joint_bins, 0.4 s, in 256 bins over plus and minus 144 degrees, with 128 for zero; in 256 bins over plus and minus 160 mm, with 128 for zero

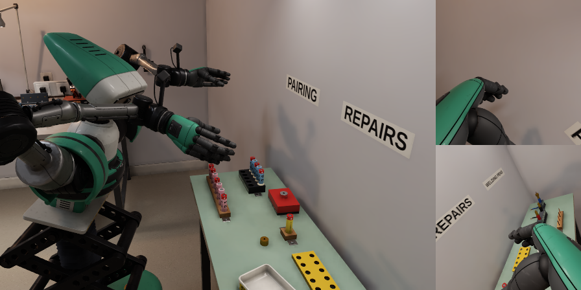R joints 18 130 38 144 -112 79 -3, 498 -199 1102, 88 28 -38, 31 -95 0, 96, tips 15 -12 123, 21 106 124, 4 106 125, -13 107 122, -28 104 102. L joints 25 127 33 142 -118 83 -5, 500 249 1156, 95 -16 -26, -19 -98 -7, 96, tips 15 12 123, 21 -106 124, 4 -106 125, -13 -107 122, -28 -104 102. Torso joints 116. Base. Camera 503 -953 1402, -2 92 -39, 100 2 -1

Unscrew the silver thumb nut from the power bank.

128 128 128 128 128 128 128 255 128 128 128 128 128 128 128 128 128 128 128 128 128 128 128 128 128 128 128 128 128 128 255 128 128 128 128 128 128 128 128 128 128 128 128 128 128 128 128 171 139 131
